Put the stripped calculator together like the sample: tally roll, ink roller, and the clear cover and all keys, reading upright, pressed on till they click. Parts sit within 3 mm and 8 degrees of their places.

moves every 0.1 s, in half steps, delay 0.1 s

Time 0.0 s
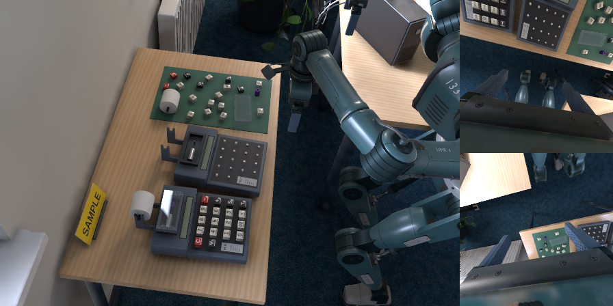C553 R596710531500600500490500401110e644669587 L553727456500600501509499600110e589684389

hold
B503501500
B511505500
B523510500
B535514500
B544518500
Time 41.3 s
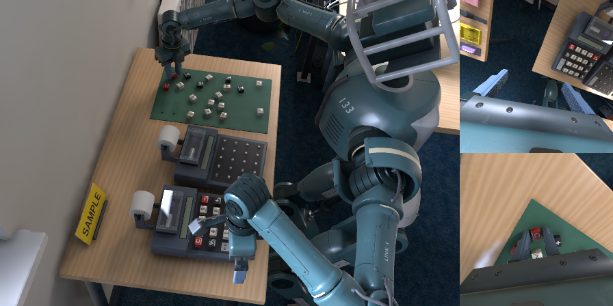C553 R467790549500600500577500564025e539713549 L517727355500600501494499600110e573704315

hold
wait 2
R500498500
R500496500
R502480493500494500500
R507462482500486500500
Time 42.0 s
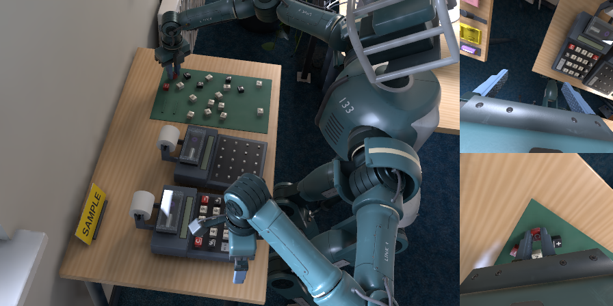C553 R467790549500600500577500564017e539713549 L517727355500600501494499600110e573704315

R517452452499472498500
R530450417499456498500e516450518
R539456393499442498500
R543464385499436498500
R545472381499428498500
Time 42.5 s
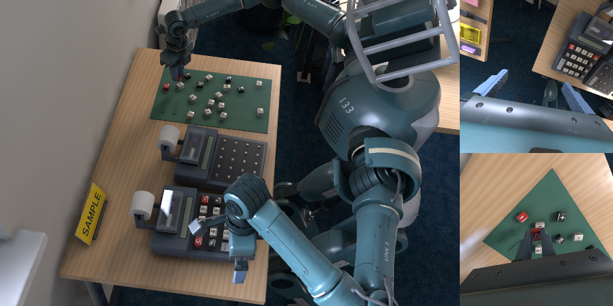C553 R473779533500600501553500585017e542703553 L517727355500600501494499600110e573704315

R544474379499422498500
R545478376499420498500
R546480378499418498500
R546484378499416498500e474486459
R544484379499416498500e471484449
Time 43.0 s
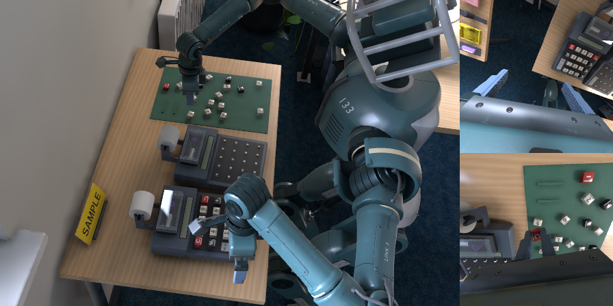C553 R485772500500600501483499599017e539697548 L517727355500600501494499600110e573704315

R545484376497418500500e471490444
R546488378499422498500e469496436
R546494378500426500500e468498424
R546500378500428500500e471504422
R544514382499436498500e473512415
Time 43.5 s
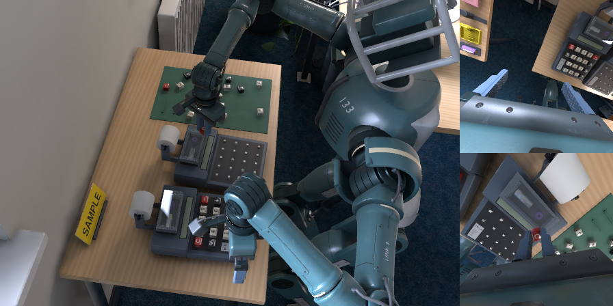C553 R498769467500600501420499560017e531695531 L517727355500600501494499600110e573703315

R541528392499444498500
R529540423498460501500
R516542458498474501500
R505530486
R500512497499496498500
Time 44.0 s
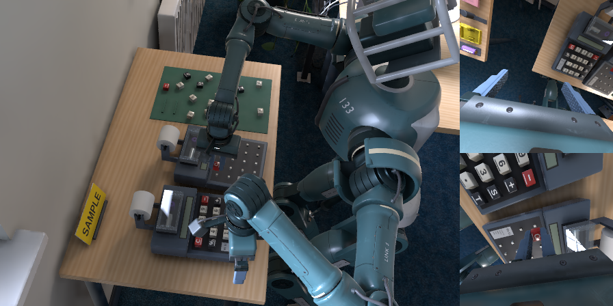C553 R507776443500600501402500518017e526700513 L517727355500600501494499600110e573704315

hold
hold
R501510502501502502500
R503520500
R503522500500502500500
